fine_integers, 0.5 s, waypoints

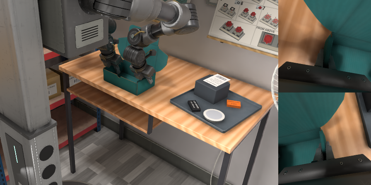R 495 -89 846, 58 0 -82, 0 -100 0, 9. L 497 121 822, 45 0 -89, 1 -100 0, 9. Base. Camera -614 -888 1584, 68 53 -51, 63 -77 5
49518,-8877,84611,29916,27,9495,931,49672,12112,82154,30562,99,7232,923,0,0,0

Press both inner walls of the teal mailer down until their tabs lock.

50210,-8737,81876,30361,154,8151,808,49954,12119,80583,30327,103,8137,769,12,0,2
